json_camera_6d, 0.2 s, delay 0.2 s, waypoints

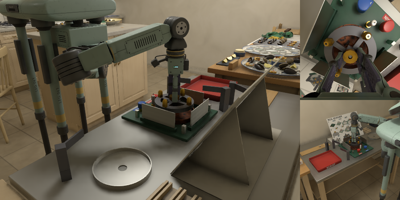R 92 -18 895, 2 92 40, 3 -40 92, 35. Base. Camera 445, -2 -92 -40
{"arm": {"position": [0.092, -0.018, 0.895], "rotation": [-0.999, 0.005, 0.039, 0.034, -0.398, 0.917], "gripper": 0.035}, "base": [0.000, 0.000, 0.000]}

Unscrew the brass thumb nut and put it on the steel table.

{"arm": {"position": [0.091, -0.018, 0.896], "rotation": [-0.990, 0.075, -0.121, -0.141, -0.391, 0.909], "gripper": 0.027}, "base": [0.000, 0.000, 0.000]}
